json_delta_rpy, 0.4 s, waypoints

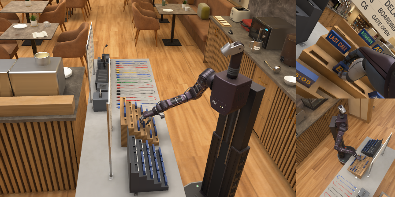R 362 -436 131, 24 -13 -96, 85 -45 27, 20, tips 13 23 104, 20 56 105, 6 56 105, -9 34 55, -18 33 50. Base. Camera 1283 876 1379, -49 -68 -54, -83 56 4

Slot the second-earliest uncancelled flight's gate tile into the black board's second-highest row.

{"arm": {"position": {"x": 0.2, "y": 0.0, "z": 0.2}, "grip": 0.15, "thumb": {"thumb_x": -1.0, "thumb_y": 4.0, "thumb_z": 0.0}, "index": {"index_x": 0.0, "index_y": -5.0, "index_z": 0.0}, "middle": {"middle_x": 0.0, "middle_y": -5.0, "middle_z": 0.0}, "ring": {"ring_x": -0.1, "ring_y": 0.2, "ring_z": 0.0}, "little": {"little_x": -0.5, "little_y": 0.4, "little_z": -0.8}}, "base": {"forward": 0.0, "left": 0.5, "turn_left": 0.0}}
